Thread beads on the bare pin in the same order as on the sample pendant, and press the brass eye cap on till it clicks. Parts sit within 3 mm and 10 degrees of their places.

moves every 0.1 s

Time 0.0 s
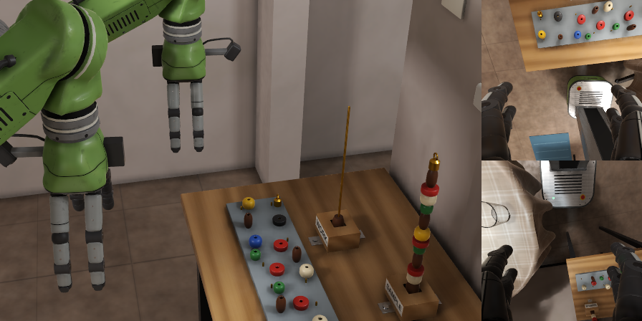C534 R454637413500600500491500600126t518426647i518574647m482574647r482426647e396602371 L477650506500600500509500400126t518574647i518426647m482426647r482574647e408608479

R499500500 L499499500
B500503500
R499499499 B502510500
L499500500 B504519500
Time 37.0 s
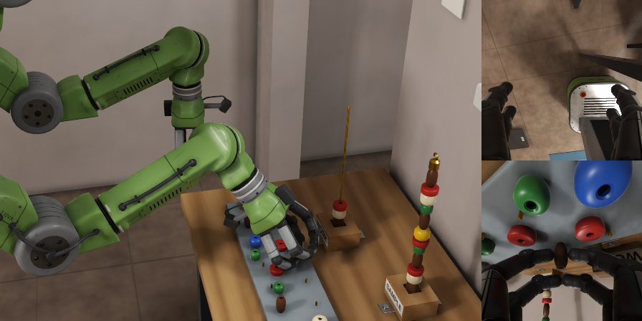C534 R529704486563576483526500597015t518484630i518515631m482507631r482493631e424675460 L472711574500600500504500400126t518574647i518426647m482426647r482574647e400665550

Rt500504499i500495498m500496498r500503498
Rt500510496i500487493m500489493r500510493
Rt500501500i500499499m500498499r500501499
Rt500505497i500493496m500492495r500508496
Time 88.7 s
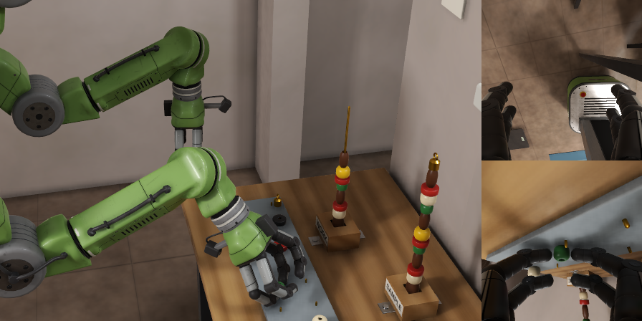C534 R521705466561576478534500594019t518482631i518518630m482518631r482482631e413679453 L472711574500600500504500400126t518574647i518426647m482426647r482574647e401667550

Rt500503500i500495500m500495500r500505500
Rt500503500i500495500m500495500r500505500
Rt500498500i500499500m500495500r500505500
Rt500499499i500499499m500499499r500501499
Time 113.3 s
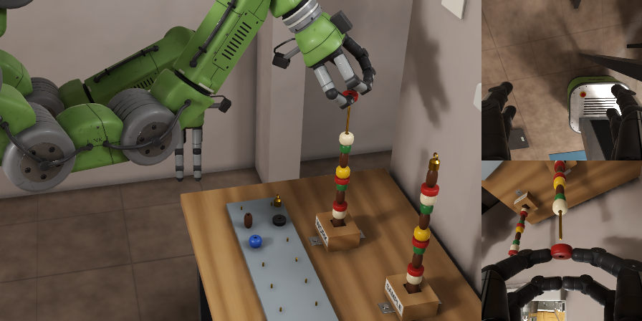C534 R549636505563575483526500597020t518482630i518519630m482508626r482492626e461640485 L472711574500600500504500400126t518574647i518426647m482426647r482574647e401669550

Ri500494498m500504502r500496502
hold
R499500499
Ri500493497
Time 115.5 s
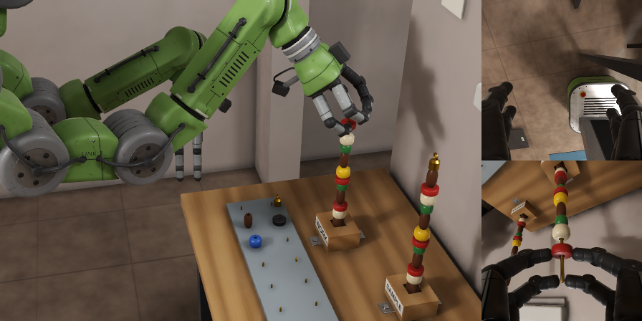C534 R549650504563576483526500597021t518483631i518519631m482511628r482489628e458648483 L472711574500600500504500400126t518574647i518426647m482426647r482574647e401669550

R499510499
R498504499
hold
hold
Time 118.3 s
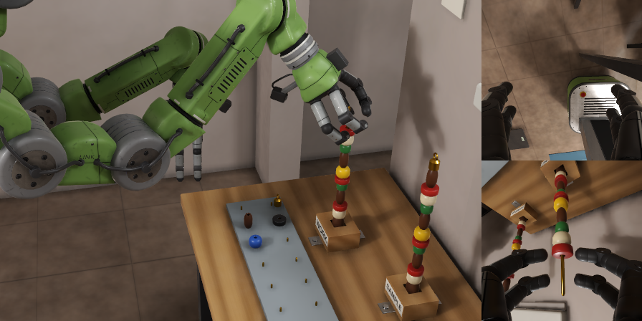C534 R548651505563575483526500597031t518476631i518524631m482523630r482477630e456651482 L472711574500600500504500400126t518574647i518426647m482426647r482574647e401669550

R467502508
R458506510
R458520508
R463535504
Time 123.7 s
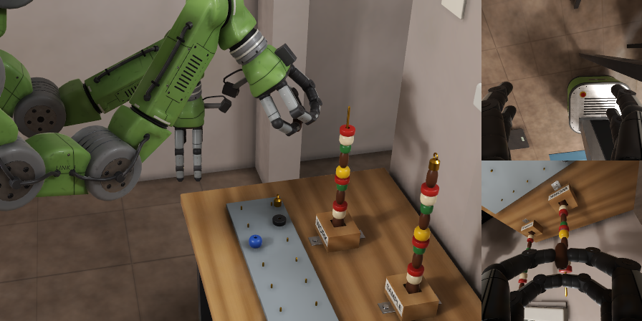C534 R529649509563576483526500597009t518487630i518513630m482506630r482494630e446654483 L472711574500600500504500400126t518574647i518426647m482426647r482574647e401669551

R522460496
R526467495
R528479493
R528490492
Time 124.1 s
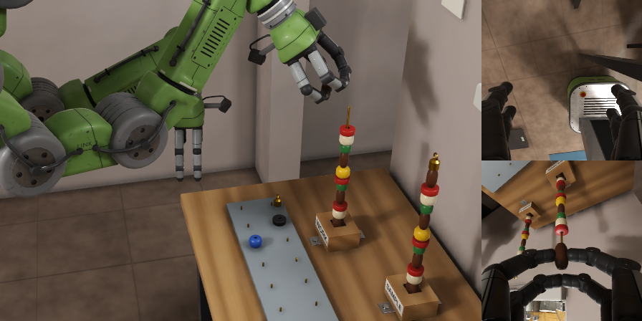C534 R541635507563576482526501596009t518487630i518513630m482506630r482494630e457642486 L472711574500600500504500400126t518574647i518426647m482426647r482574647e401669550

R524496492
R517500494
R508501496
hold
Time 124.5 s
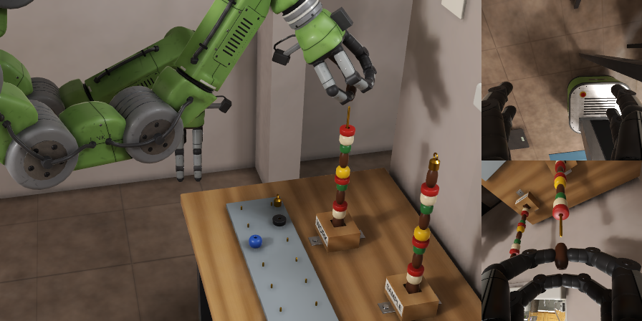C534 R549635505563576483526500597009t518487630i518513630m482506630r482494630e462640486 L472711574500600500504500400126t518574647i518426647m482426647r482574647e401669550

hold
R499500500
hold
R499504500
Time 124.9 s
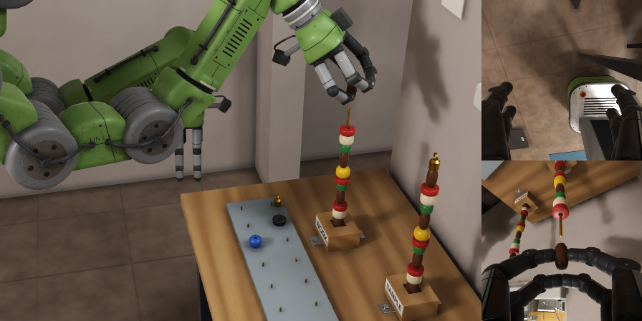C534 R549635505563576483526500597009t518487630i518513630m482506630r482494630e462640486 L472711574500600500504500400126t518574647i518426647m482426647r482574647e401669550

R499507500
R499507499
R499505499
R499504499
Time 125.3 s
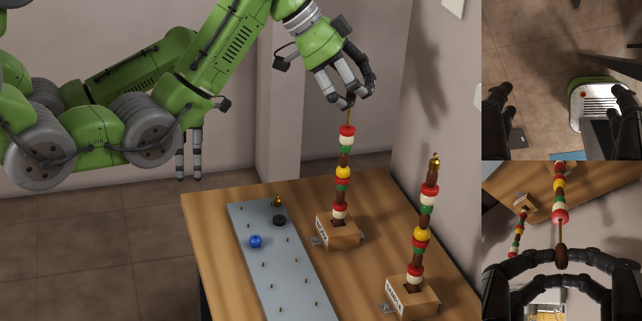C534 R549638505563576483526500597009t518487630i518513630m482506630r482494630e461642485 L472711574500600500504500400126t518574647i518426647m482426647r482574647e401669550

R499504499
hold
hold
hold
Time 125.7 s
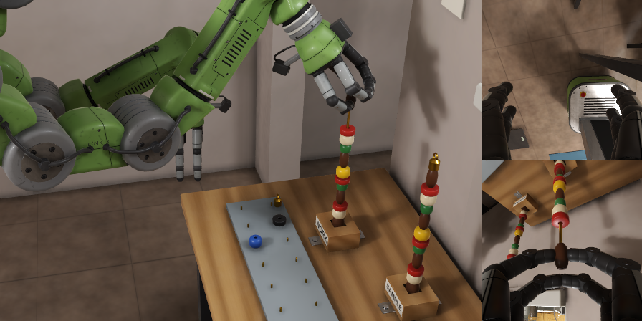C534 R549639505563575483526500597009t518487630i518513630m482506630r482494630e461643485 L472711574500600500504500400126t518574647i518426647m482426647r482574647e401669550

R498505499
R498511499
R499515499
R499516499
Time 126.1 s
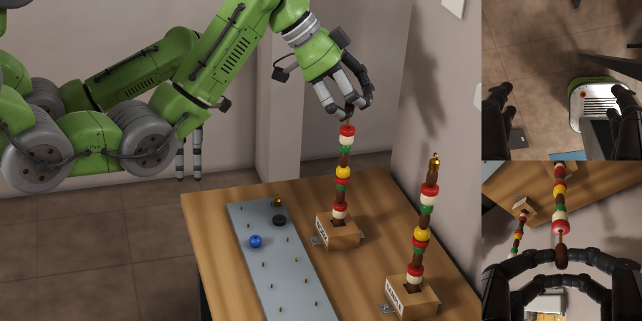C534 R549643505563576483526500597009t518487630i518513630m482506630r482494630e460646484 L472711574500600500504500400126t518574647i518426647m482426647r482574647e401669550

R499513498
R499508499
hold
hold
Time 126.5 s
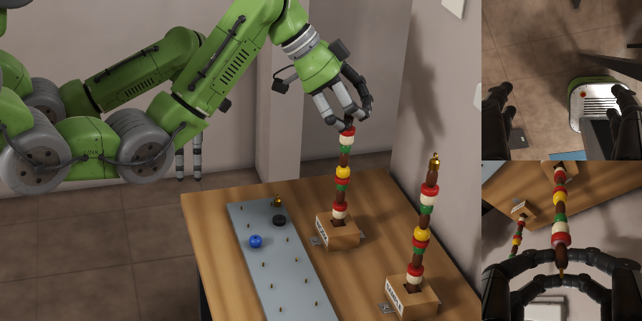C534 R549647505563576483526500597009t518487630i518513630m482506630r482494630e458648483 L472711574500600500504500400126t518574647i518426647m482426647r482574647e401669550

hold
Rt500507496i500489495m500489493r500511493
Rt500501500i500499500m500499500r500501500
Rt500499500i500501500m500501500r500499500
Rt500498500m500502500r500498500
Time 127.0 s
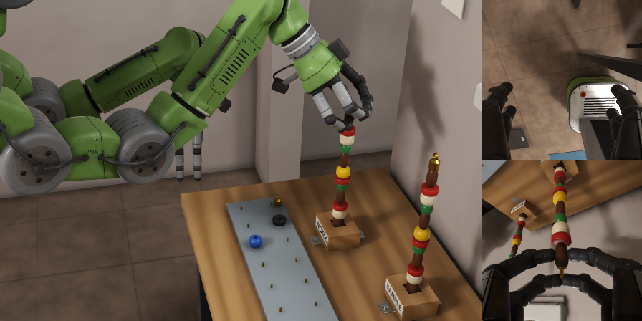C534 R549647505563576483526500597012t518486630i518515631m482507631r482493631e458648483 L472711574500600500504500400126t518574647i518426647m482426647r482574647e401669550

Rt500498499i500501499m500502499r500498499
Rt500498499i500502499m500502499r500498499
Rt500493500i500508500m500511500r500489500
Rt500494500i500506500
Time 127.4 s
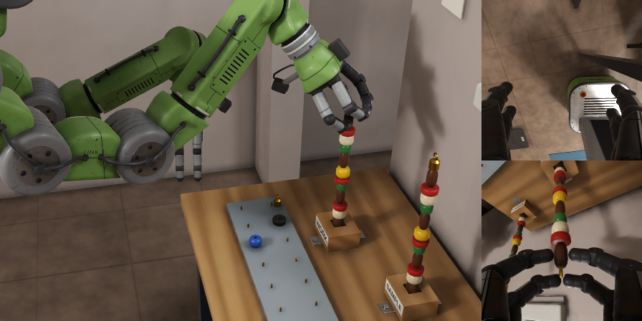C534 R549647505563575483526500597019t518482630i518517630m482511630r482489630e458648483 L472711574500600500504500400126t518574647i518426647m482426647r482574647e401669550

Rt500498500i500503500
Rt500502500i500499500
Rt500502501
hold
hold
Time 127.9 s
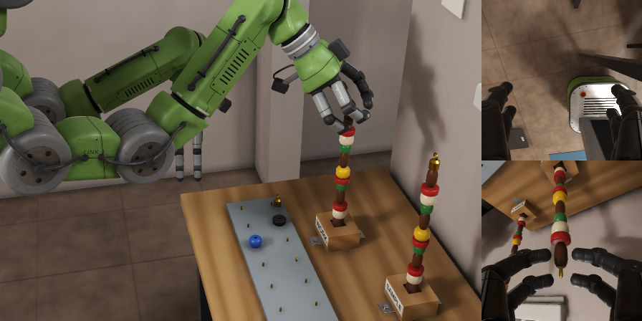C534 R549647505563575483526500597023t518481631i518520630m482519631r482481631e458648483 L472711574500600500504500400126t518574647i518426647m482426647r482574647e401669550

R492499501
R483500503
R473500507
R465504510500500502500
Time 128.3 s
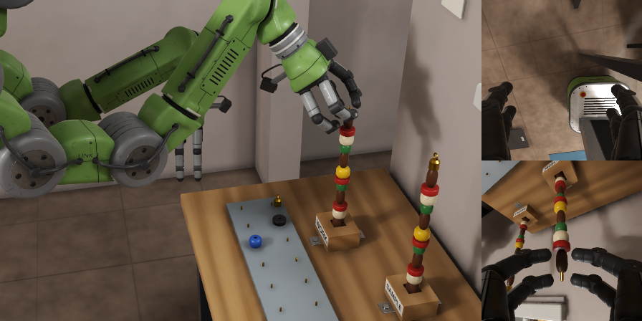C534 R543648506563575483526500597023t518481631i518519630m482519631r482481631e454651484 L472711574500600500504500400126t518574647i518426647m482426647r482574647e401669550

R466515513501500505500
R472528515503501509500
R482539516503501512500
R489544516503500514500
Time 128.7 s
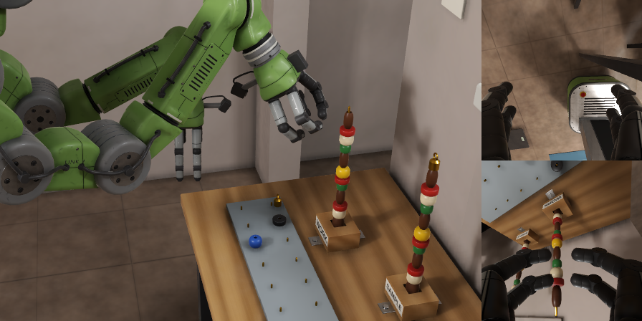C534 R530659513554583485526500596022t518481631i518519630m482519631r482481631e449654484 L472711574500600500504500400126t518574647i518426647m482426647r482574647e401669551

R491546515504500514500
R491544514505500514500
R490545515505500514500
R491544515504500513500
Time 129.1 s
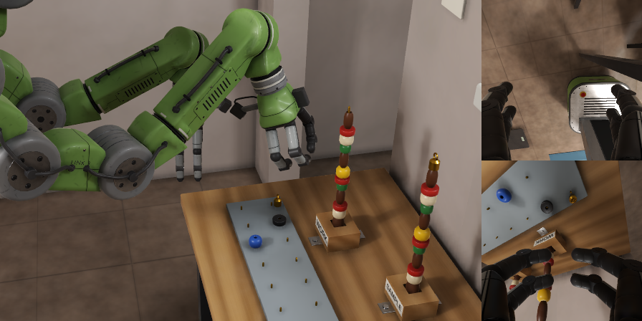C534 R526680520535593490527501596022t518481631i518519630m482519631r482481631e450657485 L472711574500600500504500400126t518574647i518426647m482426647r482574647e401669550

R491542514504499513500
R492538512504499512500
R494529509504500508500
R495519506503500505500
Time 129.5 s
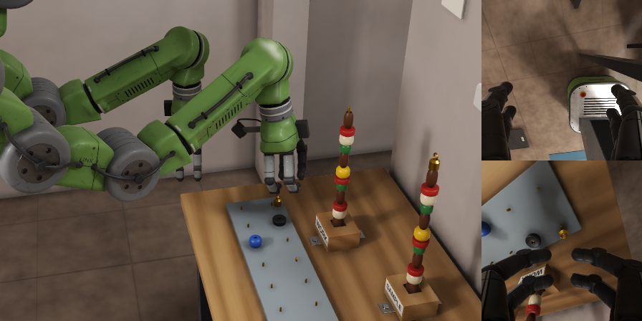C534 R523697526519598494526501596022t518481631i518519630m482519631r482481631e452658485 L472711574500600500504500400126t518574647i518426647m482426647r482574647e401669550

R497508503
hold
hold
hold
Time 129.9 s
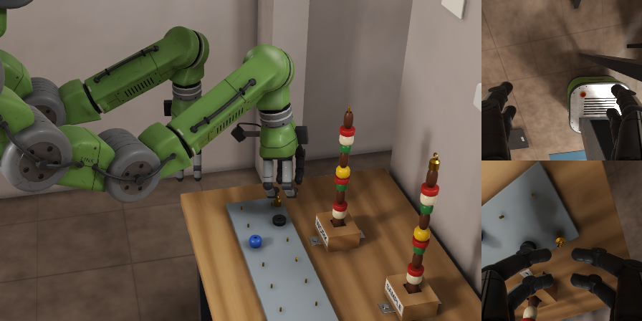C534 R522699527517598495526500597022t518481631i518519630m482519631r482481631e452659485 L472711574500600500504500400126t518574647i518426647m482426647r482574647e401669550

R500504498
R501510498
R501515498
R500517498
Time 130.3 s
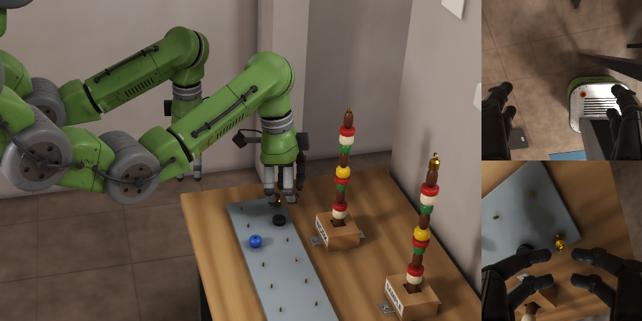C534 R523703527517598495526500597022t518481631i518519630m482519631r482481631e452660485 L472711574500600500504500400126t518574647i518426647m482426647r482574647e401669550

R499515498
R499510499
hold
R499500499
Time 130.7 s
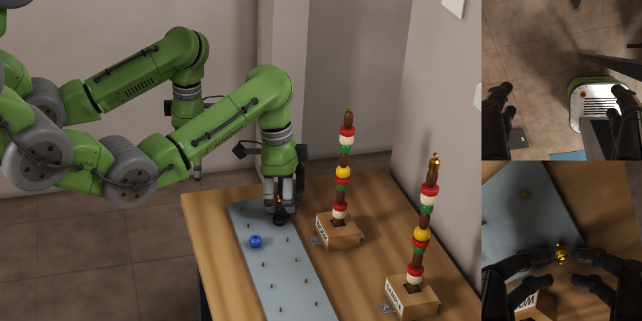C534 R523708527517598495526500597022t518481631i518519630m482519631r482481631e451661484 L472711574500600500504500400126t518574647i518426647m482426647r482574647e401669550

hold
hold
Rt500505500i500495501m500495500r500505500
hold
Rt500504500i500495500m500495500r500505500
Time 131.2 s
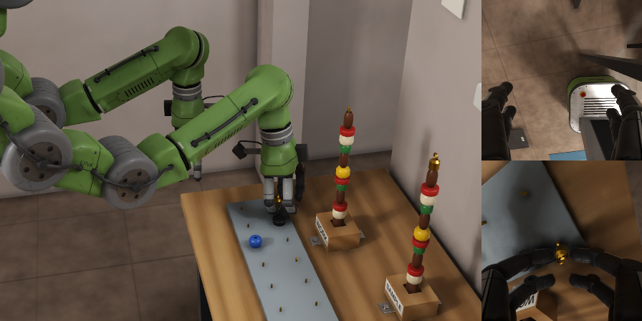C534 R523708526517598495526500597016t518484631i518516631m482515631r482485631e451661484 L472711574500600500504500400126t518574647i518426647m482426647r482574647e401669550

Rt500503500i500494500m500495500r500505500
Rt500503500i500494500m500495500r500505500
Rt500498500i500500499m500495500r500505500
Rm500495500r500505500
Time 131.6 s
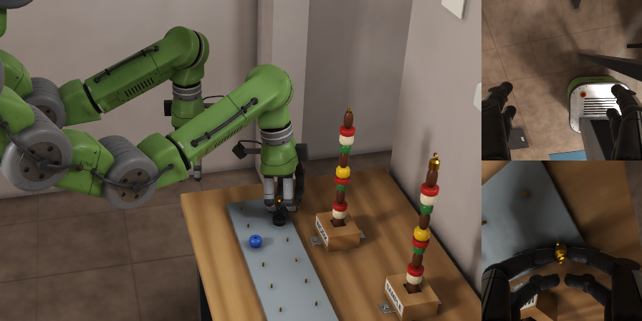C534 R523708527517598495526500597012t518486631i518514632m482510631r482490631e451661484 L472711574500600500504500400126t518574647i518426647m482426647r482574647e401669550

Rm500495500r500505500
Rt500505498i500493497m500495497r500505497
Rt500513493i500482490m500485489r500515489
Rt500519488i500473482m500476480r500524480
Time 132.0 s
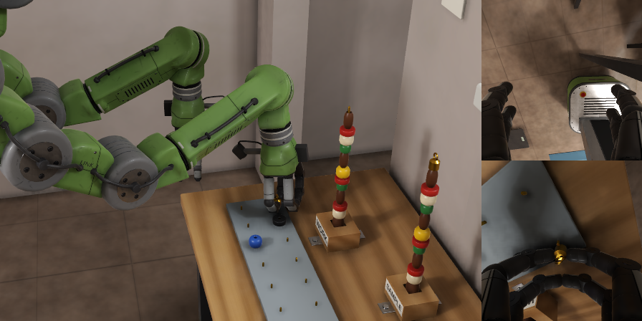C534 R523708526517598495526500597010t518486630i518512630m482506629r482494630e451661484 L472711574500600500504500400126t518574647i518426647m482426647r482574647e401669550

Rt500520486i500472478m500475478r500525478
R500496499i500471477m500474478r500526478
R500490499t500520486m500475479r500525479
R500479498i500470476
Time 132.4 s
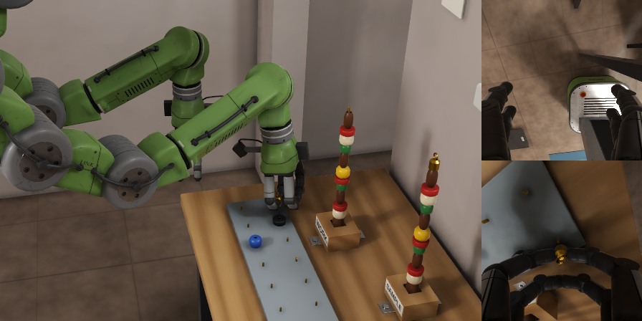C534 R523706526517598495526500597009t518488630i518512631m482505629r482495629e451661484 L472711574500600500504500400126t518574647i518426647m482426647r482574647e401669550

R501468496
R504460493
R507455489500500501500
R509453487
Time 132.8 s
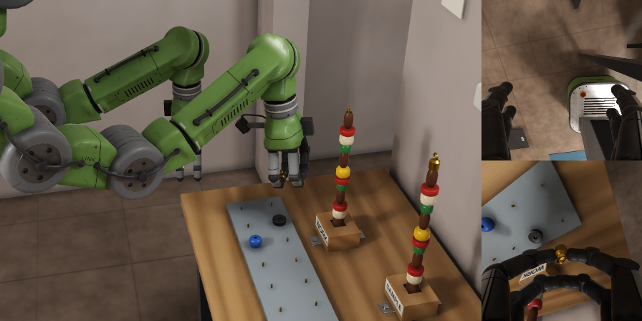C534 R525690524517598496526500597009t518488630i518513631m482505629r482495629e455655485 L472711574500600500504500400126t518574647i518426647m482426647r482574647e401669550

R509453486
R509453486
R509452486
R509452486
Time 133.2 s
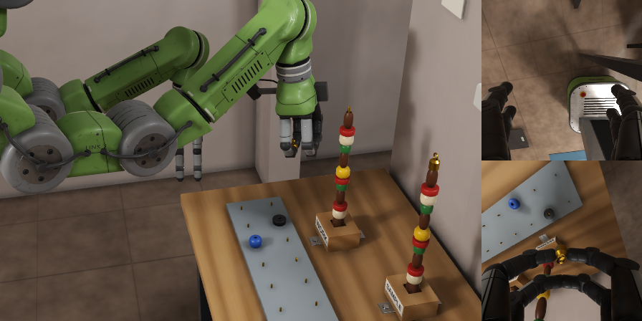C534 R529670518517599496526500597009t518488630i518513631m482505629r482495629e460643484 L472711574500600500504500400126t518574647i518426647m482426647r482574647e401669550

R509453486
R509453486
R509453486
R511455486
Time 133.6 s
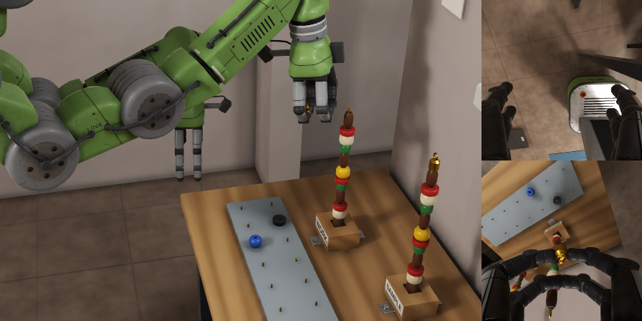C534 R533649512516599496526500597009t518488630i518513631m482505629r482495629e464625482 L472711574500600500504500400126t518574647i518426647m482426647r482574647e401669550

R515460485
R520472486
R526486487
R525497489
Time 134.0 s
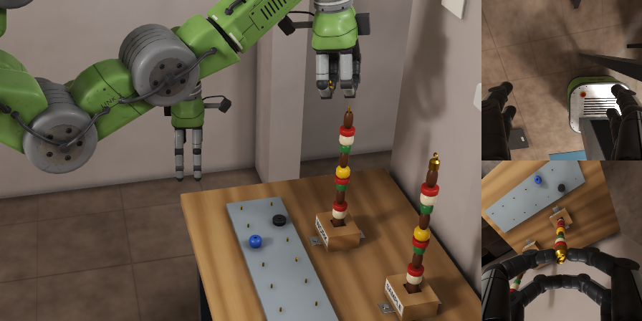C534 R543637507516599495526500597009t518488630i518513631m482505629r482495629e471612481 L472711574500600500504500400126t518574647i518426647m482426647r482574647e401669550

R520502492
R512503495
R504501497
hold
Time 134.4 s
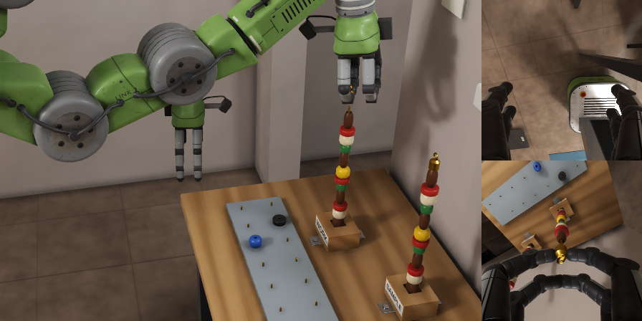C534 R549638505516599495526500597009t518488630i518513631m482505629r482495629e476612480 L472711574500600500504500400126t518574647i518426647m482426647r482574647e401669550

hold
R499500500
hold
hold
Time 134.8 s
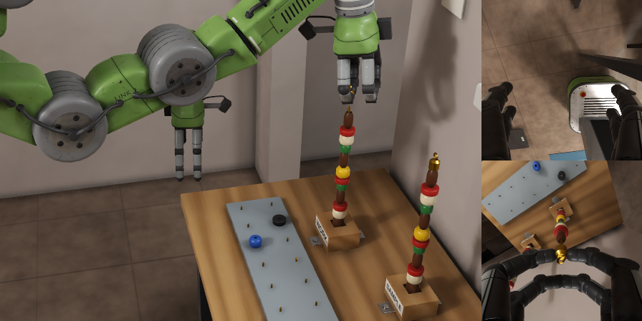C534 R549638505516599495526500597009t518488630i518513631m482505629r482495629e476612481 L472711574500600500504500400126t518574647i518426647m482426647r482574647e401669550

R500503498
R500507498t500519487i500469474
R500508498
R499507499e500504499
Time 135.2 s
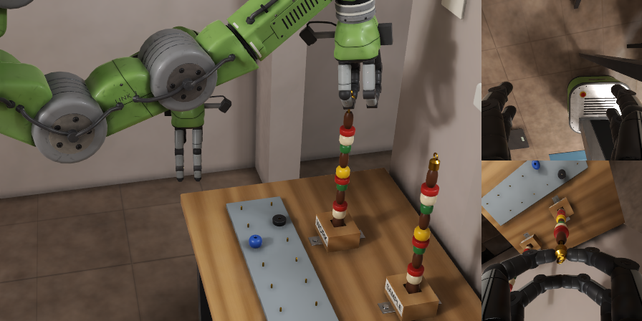C534 R550641504516599495526500597009t518488630i518512631m482505629r482495629e476614480 L472711574500600500504500400126t518574647i518426647m482426647r482574647e401669550

R499505500e499501499
R499504499e499501499
Re500501499
hold
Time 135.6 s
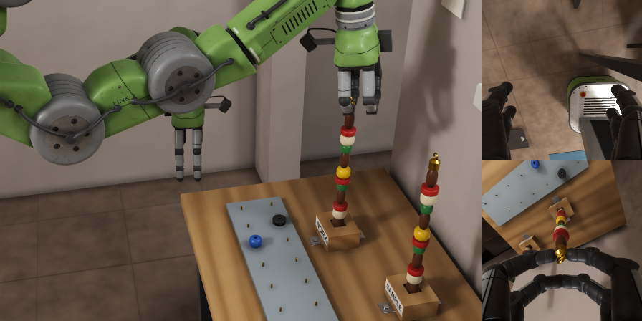C534 R550643504516599495526500597009t518488631i518512631m482505629r482495629e475615480 L472711574500600500504500400126t518574647i518426647m482426647r482574647e401668550

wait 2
R499500500
R499501500
R498502499e498498499 Le501501500
Re498498499
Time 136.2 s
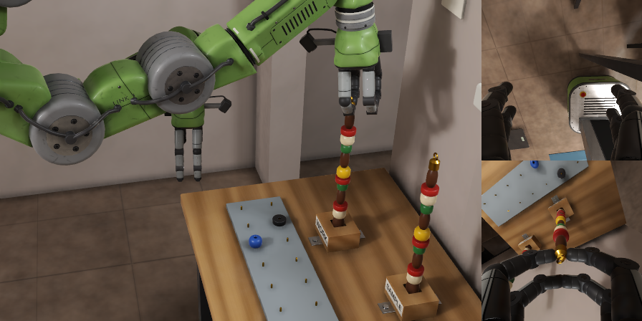C534 R550643505517599495526500597009t518488630i518512631m482505629r482495629e475614480 L472711574500600500504500400126t518574647i518426647m482426647r482574647e401668550

R499503499
R499504499
R499505499
R499506499
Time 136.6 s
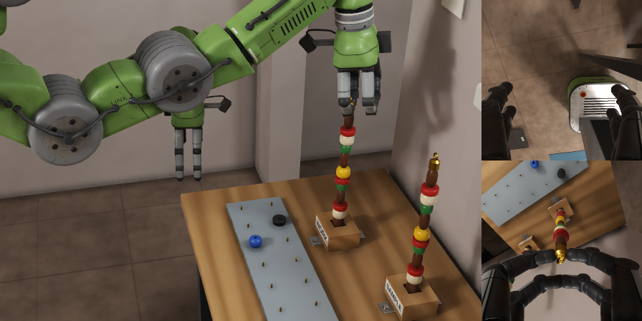C534 R550644505517599496526500597009t518488630i518512631m482505629r482495629e475614480 L472711574500600500504500400126t518574647i518426647m482426647r482574647e401668550

hold
hold
R500500499500500500500
hold
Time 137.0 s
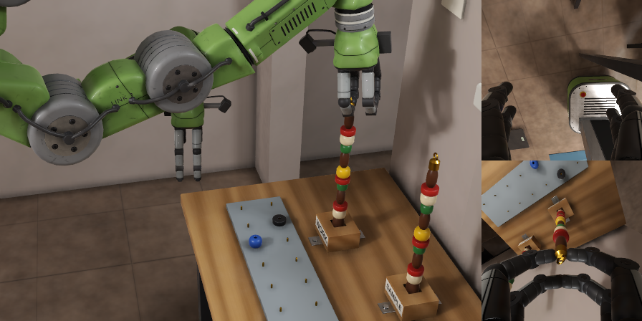C534 R550644505516599496526500597009t518487630i518512631m482505629r482495629e475614480 L472711574500600500504500400126t518574647i518426647m482426647r482574647e401669550

R499500499
hold
hold
hold
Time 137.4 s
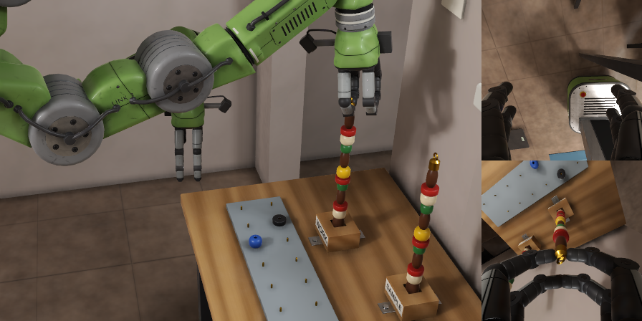C534 R550644505516599496526500597009t518487630i518512631m482505629r482495629e475614480 L472711574500600500504500400126t518574647i518426647m482426647r482574647e401669550

Rm500476479
Rt501514492i500476483m500482486r500518486
R499503499t500504498i500492496m500495497r500505497
R499505498t500499500i500500501m500502500r500498500
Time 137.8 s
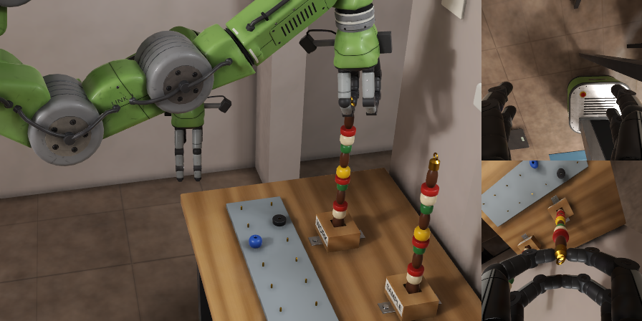C534 R550644505517599496526500597009t518487631i518512630m482505629r482494629e475615480 L472711574500600500504500400126t518574647i518426647m482426647r482574647e401668550

Rt500499500i500501500m500504500r500496500
Rt500498500i500502501m500504500r500496500
Rt500498500i500502500m500504500r500496500
Rt500494500i500506499m500509500r500491500
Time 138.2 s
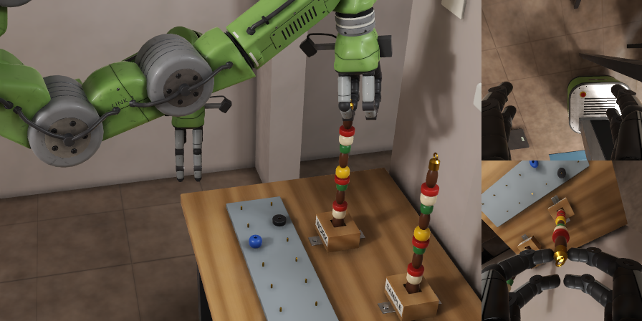C534 R550645504516599496526500597014t518484631i518515631m482510629r482489629e475616480 L472711574500600500504500400126t518574647i518426647m482426647r482574647e401669550

Rt500489501i500511500m500515501r500486501
Rt500491500i500510500m500514501r500486501
Rt500496500i500506500
Rm500504501
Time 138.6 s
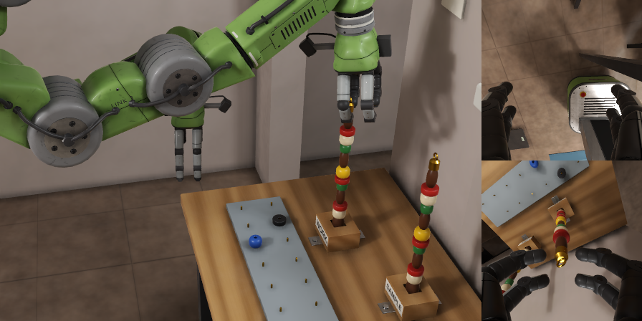C534 R550645504516599496526500597034t518475631i518525631m482525630r482475630e475616480 L472711574500600500504500400126t518574647i518426647m482426647r482574647e401668550

hold
hold
hold
Rr500501500
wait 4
R498498499
hold
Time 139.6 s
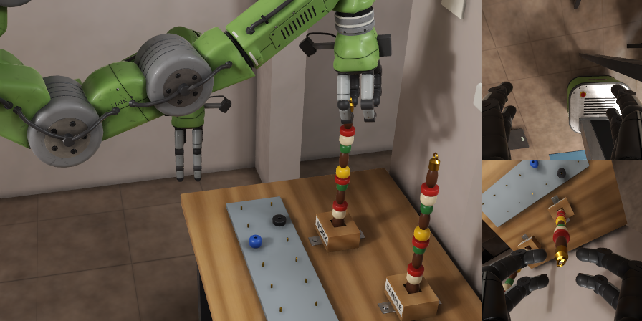C534 R550645504517599496526500597034t518475631i518525631m482525631r482475630e475616480 L472711574500600500504500400126t518574647i518426647m482426647r482574647e401669550

hold
R499499499
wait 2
R498499500
R492497501499500497500
R484495503498500495500e484507502
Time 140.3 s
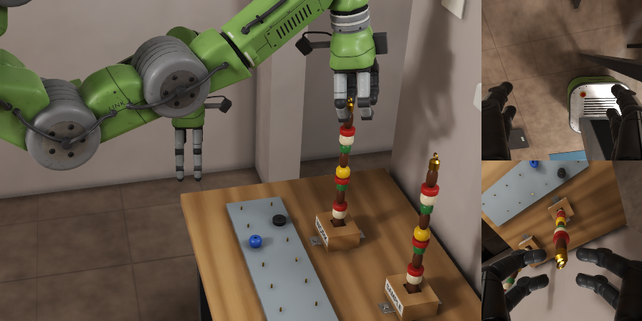C534 R548644505519598495526500597034t518475631i518525631m482525631r482475630e473616480 L472711574500600500504500400126t518574647i518426647m482426647r482574647e401668550

R473493506497500491500e473513503
R464491509497500488500e462517503 Le501500500
R458492511496500486500e457521503
R456493511495500486500e456523503
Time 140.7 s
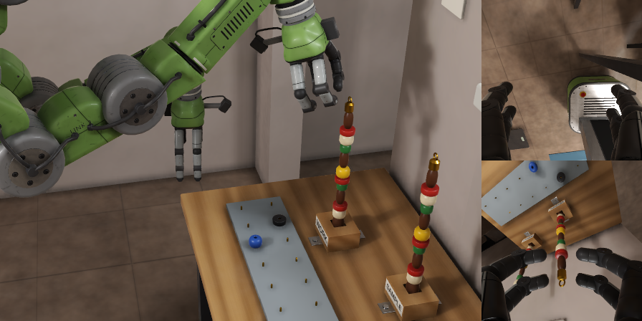C534 R533641509538592491525499597034t518475631i518525631m482525631r482475630e457624481 L472711574500600500504500400126t518574647i518426647m482426647r482574647e401668550

R458496511495501487500e458522502
R463498510496501488500
R471499507497500491500
R481499504498500494500
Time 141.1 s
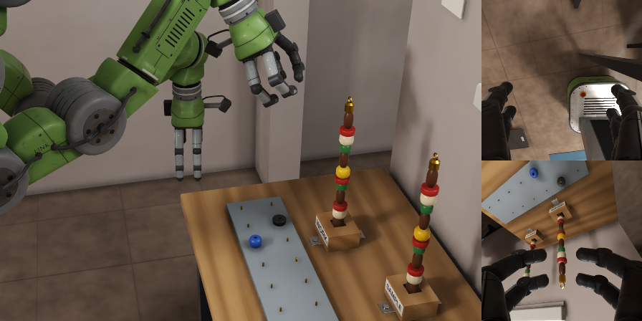C534 R519639513553584487526499597034t518475631i518525631m482525631r482475630e441634481 L472711574500600500504500400126t518574647i518426647m482426647r482574647e401669551

R490499501498501497500
hold
R499500500500500500500
hold
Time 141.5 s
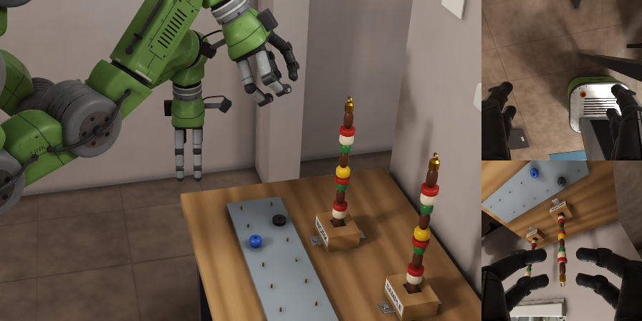C534 R517639513554583486526500597034t518475631i518525631m482525631r482475630e439635481 L472711574500600500504500400126t518574647i518426647m482426647r482574647e401669551

hold
hold
hold
hold
